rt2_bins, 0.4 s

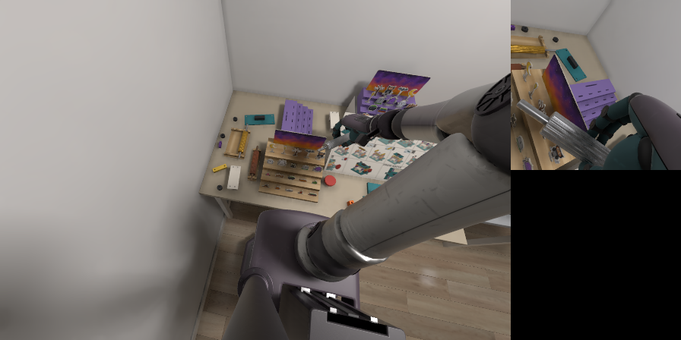R 441 -58 313, 1 0 -100, 78 63 0, 21, tips 15 27 124, 23 64 125, 7 63 125, -10 43 56, -22 42 51. Base. Camera 2 165 881, 42 8 -90, 19 -98 0

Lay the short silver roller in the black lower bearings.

0 112 58 98 127 127 94 238 128 128 128 128 128 128 128 128 128 128 128 128 128 128 128 128 128 128
